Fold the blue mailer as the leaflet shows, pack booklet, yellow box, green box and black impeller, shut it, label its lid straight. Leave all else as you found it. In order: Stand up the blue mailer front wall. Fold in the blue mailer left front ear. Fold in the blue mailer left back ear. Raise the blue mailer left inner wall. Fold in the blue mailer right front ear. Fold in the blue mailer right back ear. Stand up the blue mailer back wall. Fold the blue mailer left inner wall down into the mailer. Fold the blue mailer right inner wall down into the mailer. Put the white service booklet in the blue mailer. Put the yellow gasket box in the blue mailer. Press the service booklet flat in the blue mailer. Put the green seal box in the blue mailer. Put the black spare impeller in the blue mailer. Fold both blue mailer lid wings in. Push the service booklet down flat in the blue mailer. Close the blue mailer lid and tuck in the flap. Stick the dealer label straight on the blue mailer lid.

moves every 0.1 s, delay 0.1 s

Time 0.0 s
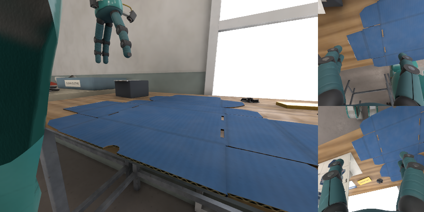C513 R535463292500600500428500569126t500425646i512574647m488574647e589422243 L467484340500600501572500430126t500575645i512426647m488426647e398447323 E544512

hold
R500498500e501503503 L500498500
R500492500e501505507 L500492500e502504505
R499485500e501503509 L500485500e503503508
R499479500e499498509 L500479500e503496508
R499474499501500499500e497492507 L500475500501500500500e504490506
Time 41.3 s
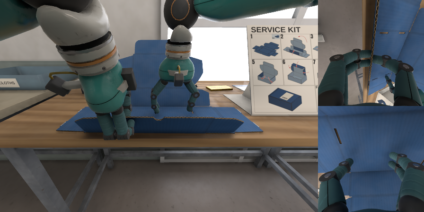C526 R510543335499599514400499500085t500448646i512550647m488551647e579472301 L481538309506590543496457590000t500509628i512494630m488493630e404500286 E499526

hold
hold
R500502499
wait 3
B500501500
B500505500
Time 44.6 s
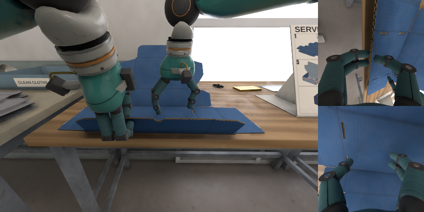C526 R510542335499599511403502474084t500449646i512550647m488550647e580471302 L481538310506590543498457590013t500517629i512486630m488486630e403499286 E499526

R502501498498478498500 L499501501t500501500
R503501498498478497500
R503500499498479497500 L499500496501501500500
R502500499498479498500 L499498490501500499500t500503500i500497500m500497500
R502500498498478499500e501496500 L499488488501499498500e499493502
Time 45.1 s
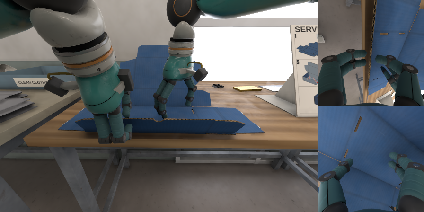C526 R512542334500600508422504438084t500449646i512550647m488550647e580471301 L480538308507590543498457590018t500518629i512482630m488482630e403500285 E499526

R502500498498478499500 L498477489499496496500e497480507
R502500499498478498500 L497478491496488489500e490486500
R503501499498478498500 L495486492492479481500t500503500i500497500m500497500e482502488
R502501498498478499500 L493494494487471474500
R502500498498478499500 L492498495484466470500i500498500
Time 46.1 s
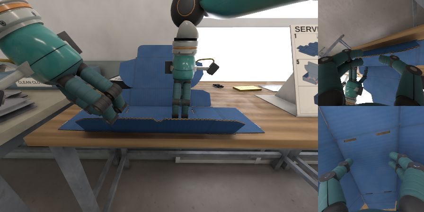C526 R514542332500600500491500400085t500448646i512550647m488551647e581470301 L473529302547585522417535543032t500525629i512476630m488476630e382508262 E499526

R501503500500492500500 L485500503469468478500t500503500i500497500m500497500
R501504500 L483502504466469479500
R500505500 L482503505464471481500i500497500m500497500
R500505500 L483506505464473484500t500502501m500498500
R500505500 L484510505466477486500
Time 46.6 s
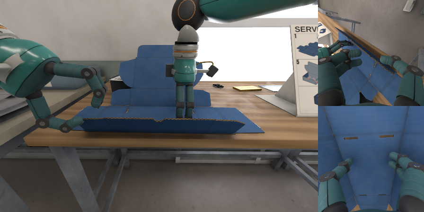C526 R514544332500600500498500400085t500448646i512550647m488551647e581471301 L465530303569572505435566463038t500528629i512472631m488473630e378514247 E499526

R500505500 L488519505474483490500
R500505500 L494525505483489494500
R500503500 L499523503491495498500
R500502500 L501518502
L502510501
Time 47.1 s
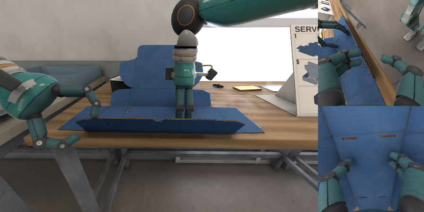C526 R514546332500600500498500400085t500448646i512550647m488551647e581472301 L462540305577564498451557434040t500530630i512473629m488472630e380519243 E499526

Ri500501500
hold
Li500498502
Ri500502500m500501500
Li500497503
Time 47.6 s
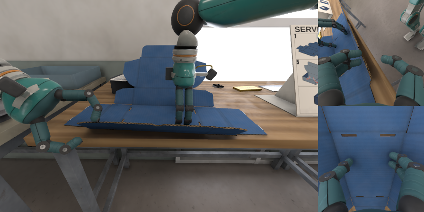C526 R514546332500600500498500400085t500448646i512550647m488550647e581472301 L462541305577564498451557434039t500530630i512473629m488472630e380519243 E499526

R500505499
R500508499
R500510499m500502500 Li500497502
R500511499i500503500 Li500497502
R501511499 Li500497502
hold
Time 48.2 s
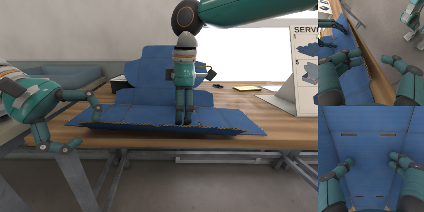C526 R514546332499600499498499400085t500448646i512551646m488551646e581473301 L462541305577564498451557434040t500530630i512472631m488472630e380519243 E499526

Li500497502
hold
R500512499 Li500496501
R500513499
Ri500502501m500501501
hold
Li500498501
Rt500498500m500501502 Li500499501
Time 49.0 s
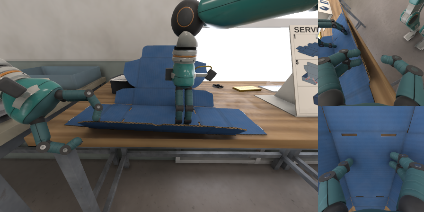C526 R514546332499600499498499400085t500449646i512551646m488551646e581473301 L462541305577564499451557434041t500530630i512470631m488472630e380519243 E499526

Ri500502502
hold
L500501506501501501500i500500501
L500501512502503501500
L501500522505507503500
L501500531509512506500
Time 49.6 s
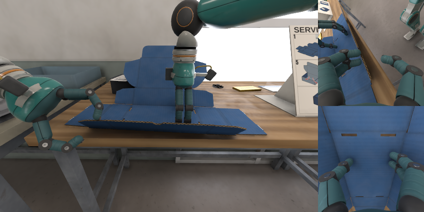C526 R514546333499600499498499400085t500448646i512550647m488550647e580473302 L462540308577564497449559437040t500530630i512472630m488472630e382519248 E499526

R500514498i500503500 L505497533515518511500
Ri500504500m500503500 L510496530521523515500i500499504
L520497523522525516500i500500505
Rm500503500 L527493518520525517500i500501501
Rt500499500 L530495513514520515500
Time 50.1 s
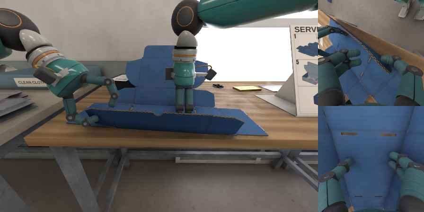C526 R514546332499600499498499400086t500448645i512551647m488551647e581473301 L468537321559580495420558482041t500530630i512470632m488472630e391510270 E499526

L534499508507513512500t500498499i500501498
L534506501499505508500i500501499
L532510495494499505500t500497499
L526512490492496503500
Rm500503501 L518512490493496502500
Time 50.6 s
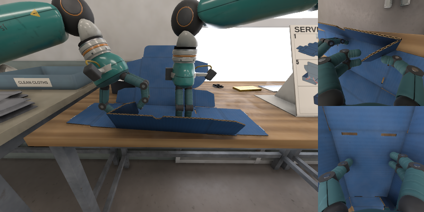C526 R514546332500600499498499400086t500448645i512551647m488551646e581473301 L485539322543589490410543496039t500529629i512472631m488472630e406509282 E499526

L507506495
L497498502501501499500
L485488509505503498500
L475480513509504497500
L469472511509504496500t500501501
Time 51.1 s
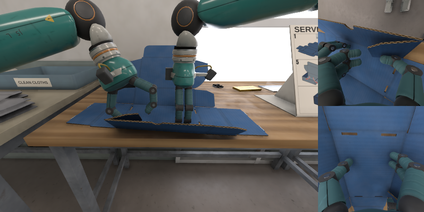C526 R514546332499600499498499400086t500448645i512551647m488551647e581473301 L484538322544589490410544497038t500528629i512472631m488472630e402507281 E499526

L468467507506502495500
L470471513507507494500
L472481522510515494500t500501500
L473496532514524495500
Rm500504500 L473508540519532496500
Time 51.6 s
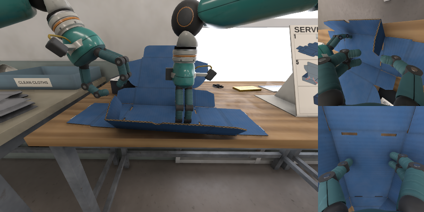C526 R514546332499600499498499400086t500448645i512551647m488551647e581473301 L468524330552586497417551521039t500529630i512472631m488472630e393501279 E499526

R500514498 L472514543522535496500
L472515543522535496500
Ri500503500 L473518542522533497500
L478526540521531497500
L486532534518525498500
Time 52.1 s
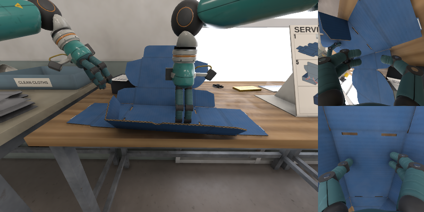C526 R514546333500600499498499400086t500448645i512552646m488551646e581473301 L453532352556583496454535581040t500529630i512472631m488472630e401497286 E499526

Rm500503501 L503535521511515499500
L518532508505506500500
Rt500498501i500502501 L527520498501500501500
L530506492498493502500e504514495
L526493486493480505500e493513490
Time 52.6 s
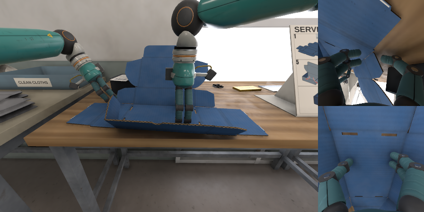C526 R514546333499600499498499400086t500448646i512552646m488551646e581473301 L459546358556583496469525592040t500529630i512472631m488472630e408501288 E499526

L522485482489469506500
L521483482487463506500
Ri500502501 L523485483488461504500
L529490486492464503500t500499500
Rt500497500 L532496491496471503500
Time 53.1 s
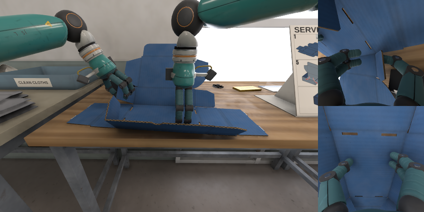C526 R514546333499600499498499400086t500448646i512552646m488551646e581473301 L471538350545588512421533552040t500530630i512472631m488472630e404505283 E499526

L535502497501481506500t500498499
Rt500497499i500502501m500503501 L534508502505489508500
L530514507507494509500
L524515510507497509500
L513510507504499506500t500499500
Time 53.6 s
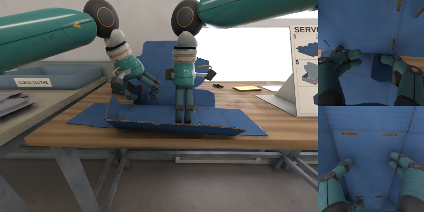C526 R514546333499600499498499400087t500447645i512551647m488551647e580473301 L488542350528592528407519530039t500529629i512472631m488472630e417506288 E499526

Rt500499500 L501502502500500501500
L487491496496501495500t500500501
Ri500501501 L476481492493503491500
L469473494492505489500
L466470497492506490500
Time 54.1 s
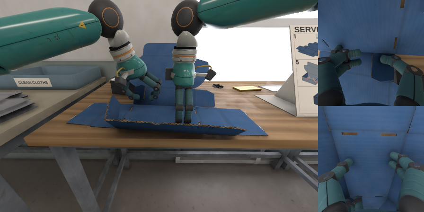C526 R514546333499600498498498400087t500447645i512551647m488551647e581473301 L484537349534591523409526531039t500528630i512472631m488472630e409504286 E499526

Rt500500501 L464472499493507495500t500501500
L460478498494505500500t500499500e482486497
L454495495492499506500t500497499i500502499m500502499e481491493
L446512491490492510500t500499500i500501500m500501500
Ri500501500 L441521488489488513500t500498499i500502499m500502499
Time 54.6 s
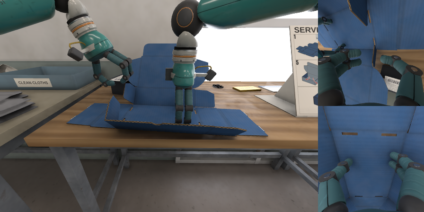C526 R514546333499600499498499400087t500447646i512551647m488551647e580473301 L461528346536593509410532531037t500527629i512473630m488473630e397498283 E499526

Rt500501500 L443522488489487513500t500498500i500503500m500503500
Rm500503500 L450524490491489511500t500499500i500502500m500501500
L462525493494492509500t500495498i500504499m500504499
L478527497496495505500t500500499i500501500m500501500
Ri500500501 L491525500498498502500t500497499i500503499m500504499
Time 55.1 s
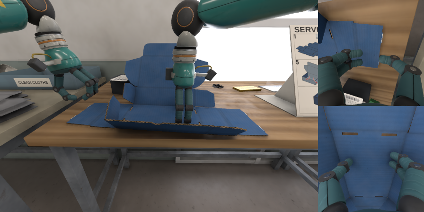C526 R514546333499600499498499400087t500447646i512552646m488552646e581473301 L435540340517599500402517509030t500524628i512476630m488476630e389498276 E499526

Rt500501500m500502501 L498519500t500501501i500500501m500500501
L499512501
L500507501t500502501i500499501
hold
Ri500499501
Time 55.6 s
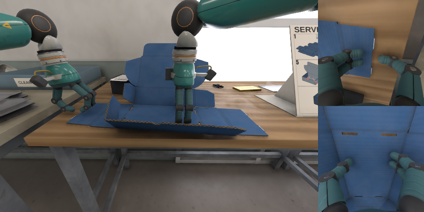C526 R514546333499600499498499400087t500447645i512552646m488552646e581473301 L434547339516599499402516508031t500525629i512476631m488477630e389500275 E499526

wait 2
Rt500502500 L500501502
L500502503
L501503503
L502503504
Rm500501501 L502502505500501500500
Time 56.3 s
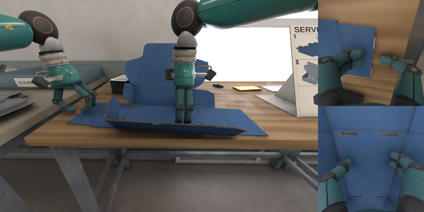C526 R514546333499600499498499400087t500447645i512552646m488551646e581473301 L434548340516599499402516508031t500525629i512476631m488477630e390500276 E499526

Ri500498502 L502502505
Rt500503501 L502503504500501500500
L502503504
L502503504
Ri500498501
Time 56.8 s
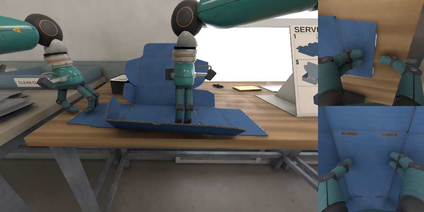C526 R514546333500600499498499400087t500447646i512551647m488551647e580473301 L435549342516599499402516509031t500525629i512476631m488477630e392501277 E499526

L501502502
L501502502
L503502501500501500500
L504502500t500500501
Rt500504500 L505502500
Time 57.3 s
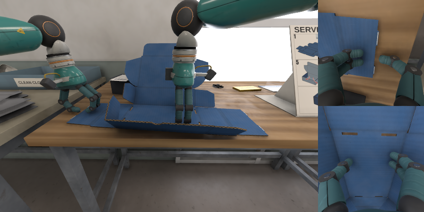C526 R514546333500600499498499400087t500447646i512551647m488551647e580473301 L436549343516599499402516510031t500525629i512476631m488477630e393501278 E499526

L505502500
L504502500
Rm500501501 L503503500
hold
Ri500497501
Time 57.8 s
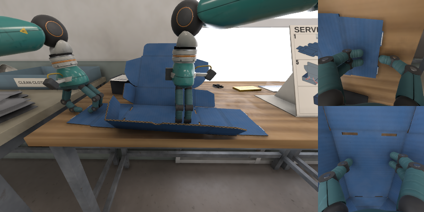C526 R514546333500600499498499400087t500448645i512552647m488551647e580473301 L438549342515599499402515510031t500525629i512476631m488477630e393501278 E499526

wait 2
L502502501
L503502501
Rt500504501 L504502501
L505501501499500500500t500499501
L506499501
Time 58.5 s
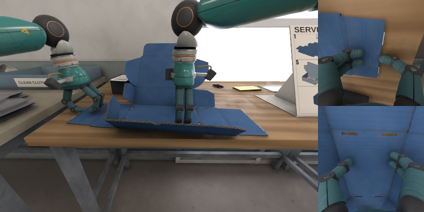C526 R514546333499600499498499400087t500447646i512551647m488551647e581473301 L439549342515599499402515510032t500526630i512476631m488477630e394501279 E499526

L505497501
Ri500497500 L505494501500500501500t500496499
L506489501500500502500t500495498
Rt500505500 L508486500500500503500t500494497
L510485500501500504500t500492497
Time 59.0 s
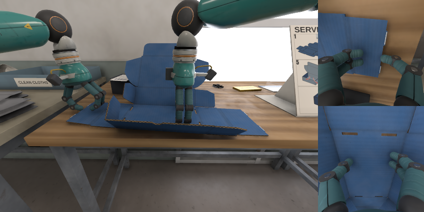C526 R514546333499600499498499400087t500448646i512552646m488551647e581473301 L440545342512599498401512509036t500530632i512476631m488477630e395499281 E499526

Ri500496501 L514484500501501505500t500491496
Rt500504500 L517484500500501507500t500490496e510487513
Rm500500501 L521486499500501508500t500489495e512482515
R500514497 L524488499501501508500t500488495e513481516
L524493499501501506500e513483514
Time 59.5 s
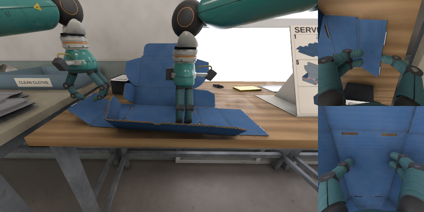C526 R514547333499600499498499400086t500448645i512551646m488551647e581473301 L446536342498600500400498509034t500528629i512476631m488477630e400491288 E499526

L520497499500500503500t500490497e510486511
L506499501499500497500e496488501
R501515498 L489502502498500490500t500497501e482495491
R501514498 L475507504497500483500t500500503
L468513504497500479500t500506503
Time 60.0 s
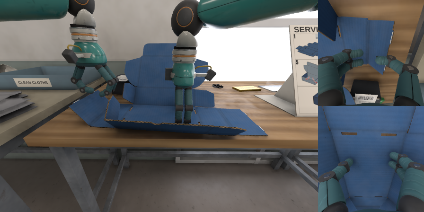C526 R514546332499600499499499400085t500448645i512551646m488551646e581473301 L448534342503600499400503510023t500517626i512476631m488476630e395486286 E499526

L469520504498500479500t500507503
Rt500503501m500501501 L475526503499500482500t500506502
L485522503500500489500
Rm500502501 L493515502500500494500
L503507501499500496500
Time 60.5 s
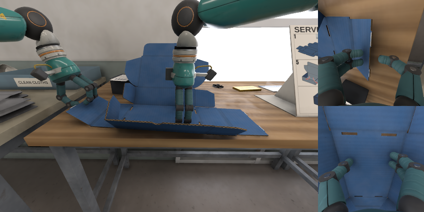C526 R514546332499600499498499400085t500449646i512551646m488551646e581473301 L436544343533594497406533509030t500524629i512476631m488476630e387493277 E499526

Rt500502500 L510502499499500496500
L520499499499500495500
L526498498499500495500
L527493498
L525486499500500502500
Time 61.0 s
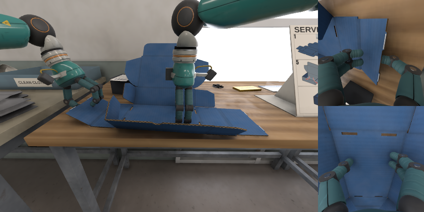C526 R514546332499600499498499400085t500449646i512551646m488551646e581473301 L445544342540591495409541509031t500525629i512476631m488476630e389495278 E499526

L523478499501500508500
Rt500501500 L521473499502500514500
L522472499502500517500
L526475499501500518500
L530479498501500519500
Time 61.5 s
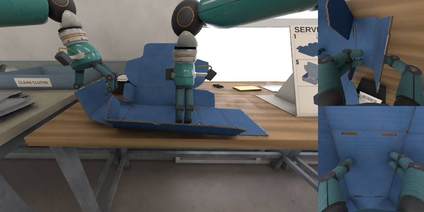C526 R514546332499600499498499400085t500449645i512551646m488551646e581473301 L457531341520598498403520510032t500526630i512476631m488476630e398486288 E499526

L534483498502500520500
L535488498502500519500e545477524
Rt500501501 L534493498501500517500t500499499e544473520
L530497498501500515500e541474516
Rt500500501m500503501 L524501498501500511500e534480511
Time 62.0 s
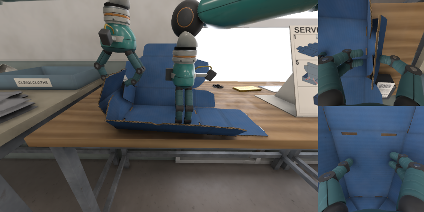C526 R514547332499600499498499400085t500448645i512551646m488551647e581473301 L474524339486599501401486509032t500526630i512476631m488476630e421474300 E499526

L510500500e514487504
L494498502500500497500e490492498
L476497504499500490500t500498500
L463495504498500485500
L456492505497500483500
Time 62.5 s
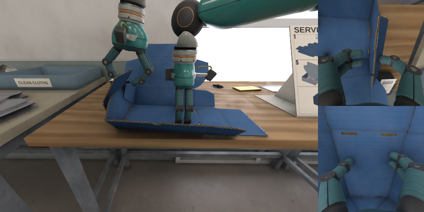C526 R514547332499600499498499400085t500448646i512551646m488551647e581473301 L472522339488599501401488509031t500525629i512476631m488476630e413470298 E499526

Rt500500499i500497502 L457490506498500484500
L468492505499500489500t500501500
Rm500504501 L480494503499500494500
L491497502
hold
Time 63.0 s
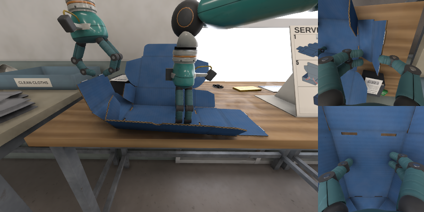C526 R514547332499600498498498400085t500448645i512551647m488550647e581473301 L456518341509600499401509510031t500525629i512476631m488476630e397470290 E499526

Rt500500501i500498501m500504500
hold
L500501501500501500500
R501512498m500505500 L501499501500504500500
R501509498t500503500i500496500m500499500 L502497500500508499500t500504500i500496500m500496500
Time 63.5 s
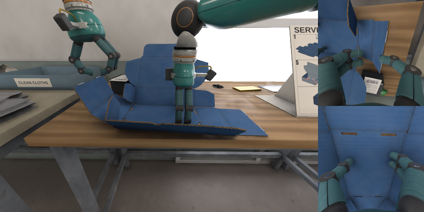C526 R514546332500600499498499400085t500448646i512551647m488550647e581473301 L455518341509600499401509512031t500525629i512476631m488476630e397470290 E499526

R501503498t500508500i500495500m500495500 L504494499501514498500i500495500m500495500
R501495497t500517499i500488500m500488500 L504491497502520498500i500496500m500496500
R504483497t500526497i500481499m500481499 L505489496503523498500t500504500i500495500m500495500
R507471496501500500500t500524496i500481498m500480498 L506490496503524498500i500497500m500497500
R511462492500501500500t500492501i500503500m500503500 L506491496502525498500t500505502i500495502m500495502
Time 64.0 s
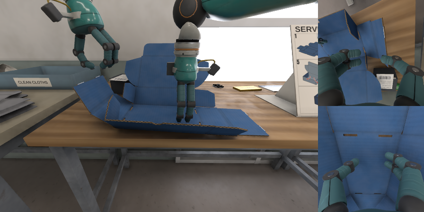C526 R516539330500600500498500400045t500472643i512534646m488533646e584469300 L458512339512599499412511547043t500531629i512470631m488470631e397468290 E499526

R511464492 L505493497502521498500
R506481496t500483502m500512501 L503496498
R502497499 L500500499500502500500
Ri500502500
hold
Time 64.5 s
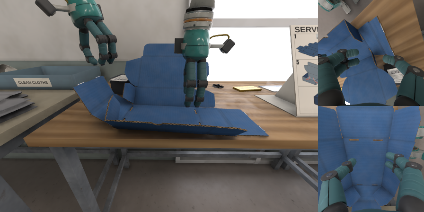C526 R519530328500600500497500400070t500456646i512543647m488543647e588464299 L459510338513599498423511563049t500534631i512467633m488467632e397467290 E499526

R500499500t500502500i500499500m500498500 L500500500500500500500t500501501i500498502m500498502
R503489495499507503500t500503500i500498500 L506500498501510500500t500502503i500497504m500497504
R507475489498517507500t500501500i500499500m500499500 L515500497503523501500t500502502i500499502m500499502
R508479485497528511500t500502500i500498500m500498500 L523503497504530502500t500504505i500496505m500496505
R504493483497536513500t500508499i500494499m500494499 L527508498504530503500t500502503i500499501m500499501
